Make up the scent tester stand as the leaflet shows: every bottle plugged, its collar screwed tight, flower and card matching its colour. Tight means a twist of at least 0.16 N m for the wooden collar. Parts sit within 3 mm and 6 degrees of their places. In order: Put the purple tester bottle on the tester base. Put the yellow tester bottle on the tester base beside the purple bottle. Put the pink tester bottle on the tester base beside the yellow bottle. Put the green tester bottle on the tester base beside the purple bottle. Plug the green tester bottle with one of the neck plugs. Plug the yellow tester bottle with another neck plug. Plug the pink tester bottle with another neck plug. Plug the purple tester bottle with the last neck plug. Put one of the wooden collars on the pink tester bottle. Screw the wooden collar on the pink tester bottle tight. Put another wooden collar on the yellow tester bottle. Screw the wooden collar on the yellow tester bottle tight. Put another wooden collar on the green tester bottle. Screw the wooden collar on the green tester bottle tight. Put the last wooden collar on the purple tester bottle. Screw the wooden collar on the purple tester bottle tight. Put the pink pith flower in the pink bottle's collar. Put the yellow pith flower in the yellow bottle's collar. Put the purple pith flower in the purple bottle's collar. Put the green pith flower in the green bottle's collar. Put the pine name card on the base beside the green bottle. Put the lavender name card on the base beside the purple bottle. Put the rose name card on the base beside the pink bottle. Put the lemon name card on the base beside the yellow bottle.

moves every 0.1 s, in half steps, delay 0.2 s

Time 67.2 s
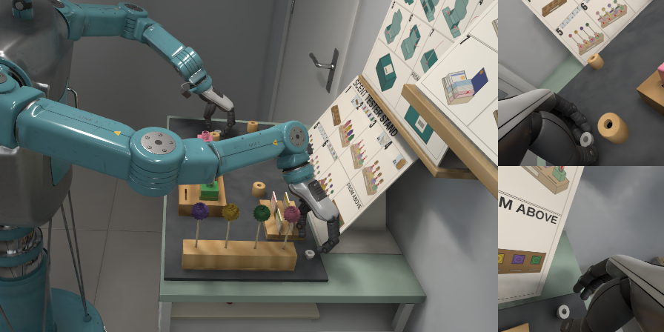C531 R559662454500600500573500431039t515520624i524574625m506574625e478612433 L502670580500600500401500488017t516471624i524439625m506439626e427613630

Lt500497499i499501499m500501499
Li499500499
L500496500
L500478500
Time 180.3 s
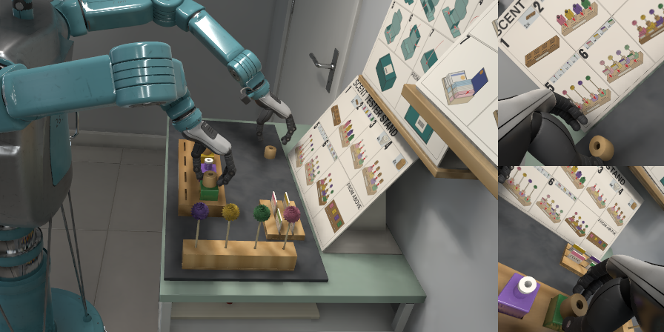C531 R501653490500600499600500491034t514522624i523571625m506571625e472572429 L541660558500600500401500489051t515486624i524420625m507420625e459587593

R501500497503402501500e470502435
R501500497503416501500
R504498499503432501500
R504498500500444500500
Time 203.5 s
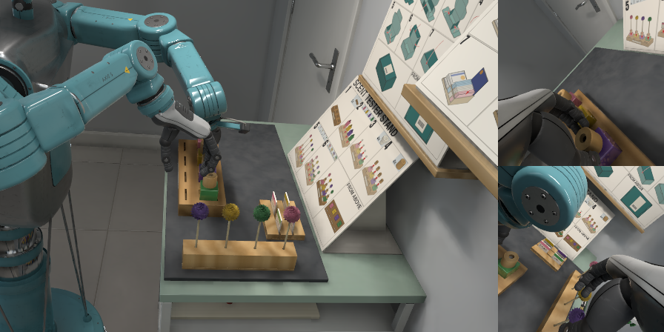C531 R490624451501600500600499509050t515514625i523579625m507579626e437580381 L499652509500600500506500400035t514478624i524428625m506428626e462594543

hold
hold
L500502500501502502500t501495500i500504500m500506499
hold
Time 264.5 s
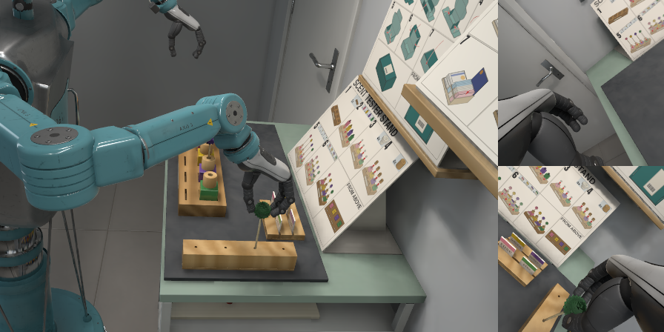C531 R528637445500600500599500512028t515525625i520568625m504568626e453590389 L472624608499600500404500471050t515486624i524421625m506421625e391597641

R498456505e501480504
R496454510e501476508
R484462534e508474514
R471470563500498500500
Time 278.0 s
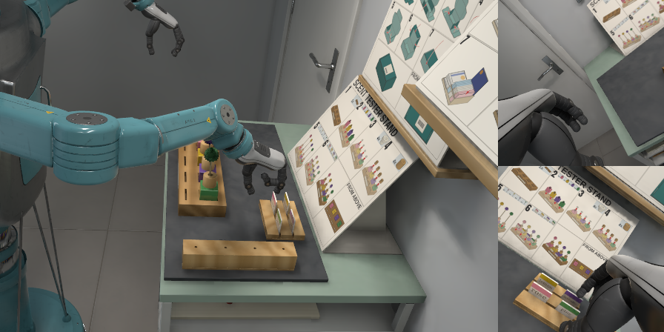C531 R534649475513598517599486504024t515518625i515570626m506543574e456596410 L456624606499600500404500471050t515486624i524421625m506421625e375597639

R518512497t500503499i501495499
Rt500506498i501492498m500500497
Rt500503500i500500499m501500500
R500502500t500505499i500499499m501500500
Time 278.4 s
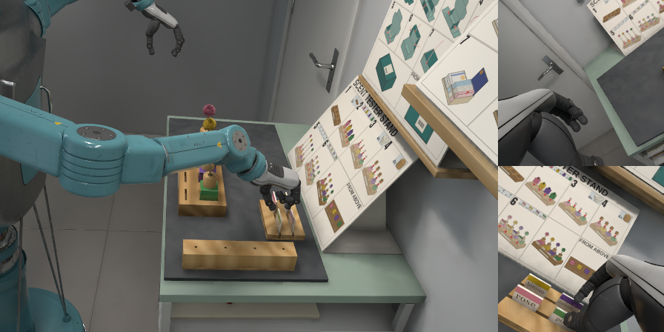C531 R542656474518596522598481502008t515529625i515561626m506543574e457601413 L456624606499600500404500471050t515486624i524421625m506421625e375597639

Rt500506499i500497499m500500498
R500508500
R500516500m500500497
R499524498t500497501i499506502m500500502
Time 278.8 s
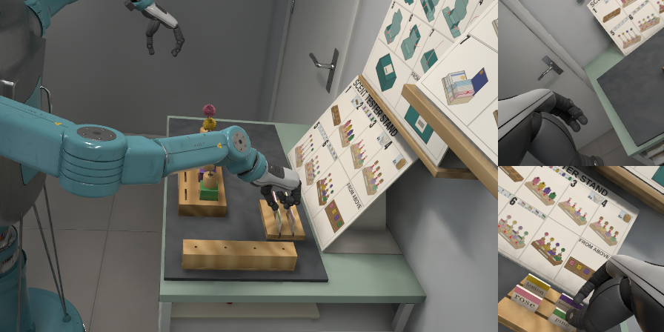C531 R542656473518596522598481502001t515534624i516557624m507544573e457602413 L456624606499600500404500471050t515486624i524421625m506421625e375597639

R499526498
R500524500
R500518500m500500502
R500510500
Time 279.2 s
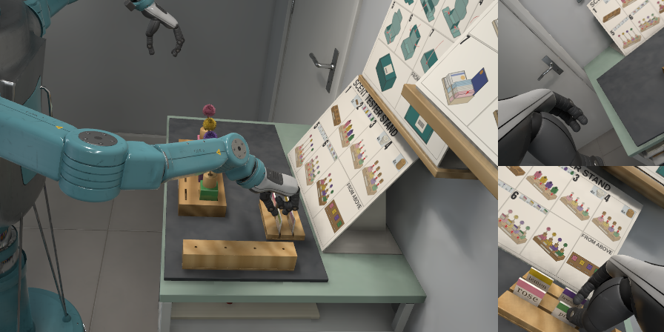C531 R542660473518596522598481502002t515534624i516559625m507543573e457604413 L456624606499600500404500471050t515486624i524421625m506421625e375597639

hold
hold
hold
Rt500504500i501494500
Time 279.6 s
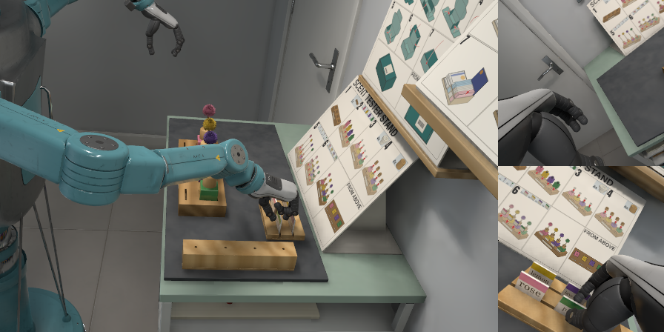C531 R542663473518596522598481502004t515533624i515561626m507543575e457606413 L456624606499600500404500471050t515486624i524421625m506421625e375597639

hold
Rt500504500i501494500
Rt500504500i501494499
Rt500504500
Rt500502500i500497500
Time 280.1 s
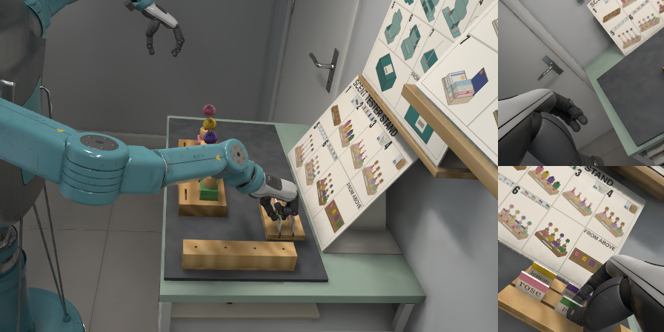C531 R542663473518596522598481502000t515537624i516555626m507543575e457606413 L456624606499600500404500471050t515486624i524421625m506421625e375597639

Rt500503499i500497499m500500499
Rt501506498i501492497m500500497
R500488500e503486501
R500468500t501508497i502492497m500500497
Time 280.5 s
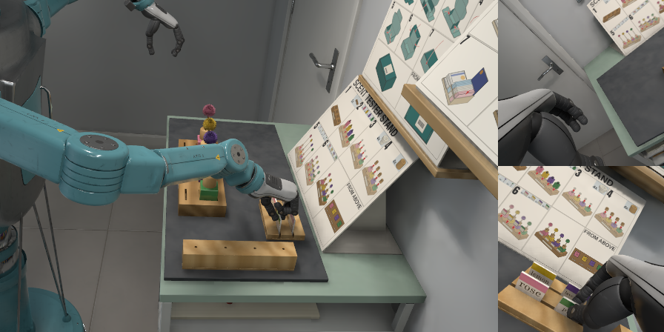C531 R542663473518596522598481502000t515538624i516553626m507543574e457605413 L456624606499600500404500471050t515486624i524421625m506421625e375597639

R500438500m500500497
R500414500i501492498m500500497
R498396501m500500497
R496388501e493446494
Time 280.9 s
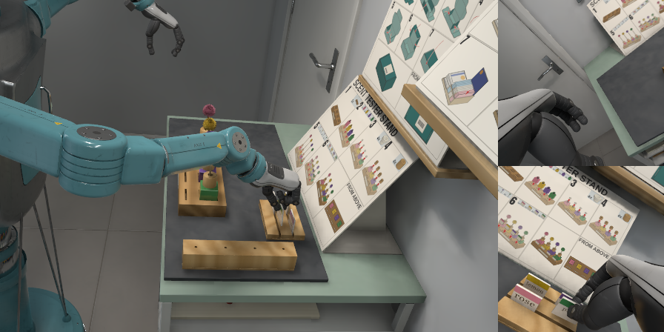C531 R542654473518596522598481502000t515539624i517552625m507544570e457601412 L456624606499600500404500471050t515486624i524421625m506421625e375597639

R484390504498502501500i501492497m500500497e491444495
R464398508497502499500e487446490
R439416514495500498500m500500497e482452481
R417438518494500496500e476460473
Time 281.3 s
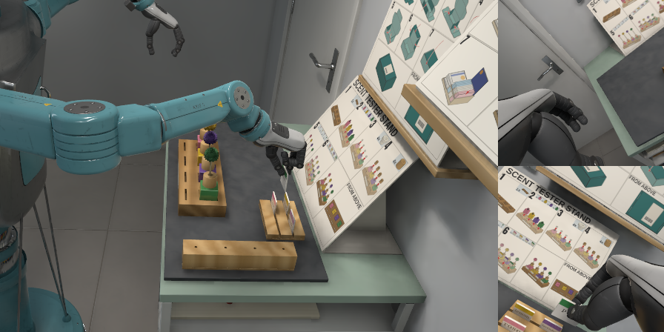C531 R540630474518596521598481501000t515538624i517551626m507544567e456590411 L456624606499600500404499471050t515486624i524421625m506421625e375597639

R401464522492502497500e477470475
R393482523491502495500m500501498e482476481
R389498525491502495500e487482488
R389502525492502497500e493484498
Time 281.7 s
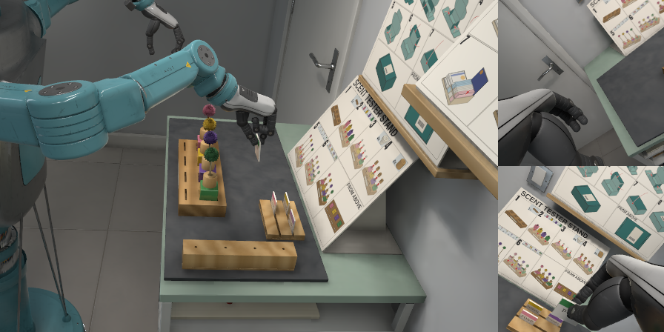C531 R521619478522596516597477501000t515538624i517551625m507544564e451582406 L456624606499600500404500471050t515486624i524421625m506421625e375597639

R392508526492502497500e498482505
R393512528492500497500e503478518
R403530526490500497500
R421554523492502497500
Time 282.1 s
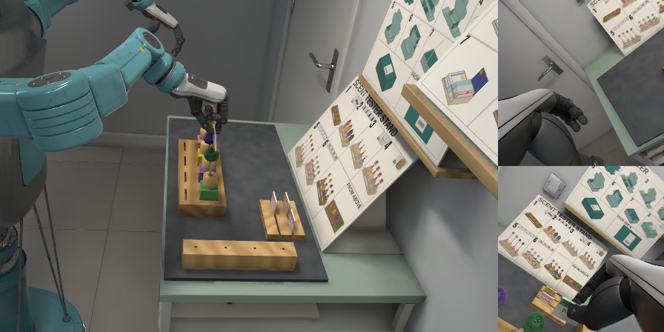C531 R498619483527596511596473502000t515538624i517551625m507545563e449578405 L456624606499600500404500471050t515486624i524421625m506421625e375597639

R447576519495502498500
R475588514e529534536
R499592509498500501500
R514592507
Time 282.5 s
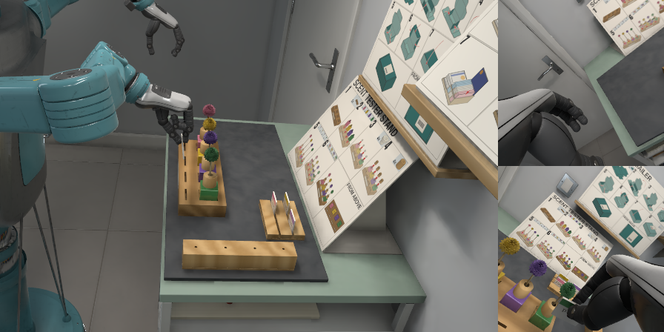C531 R484631488529595506596471502000t515538624i517551625m507545563e453579412 L456624606499600500404500471050t515486624i524421625m506421625e375597639

R519580503
R516562502e509534512
R509538501
R503518501
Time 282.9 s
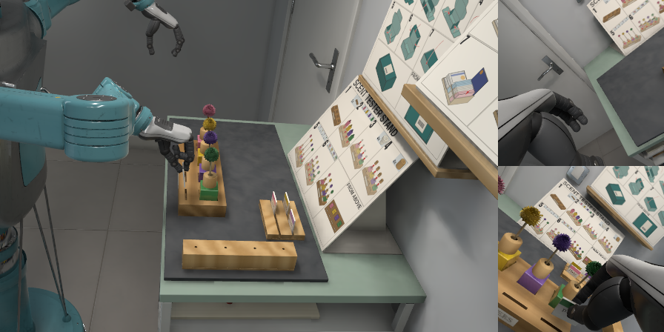C531 R486649489529596505596471502000t515538624i517551625m507545563e458589416 L456624606499600500404500471050t515486624i524421625m506421625e375598639

hold
hold
R500498500
hold
hold
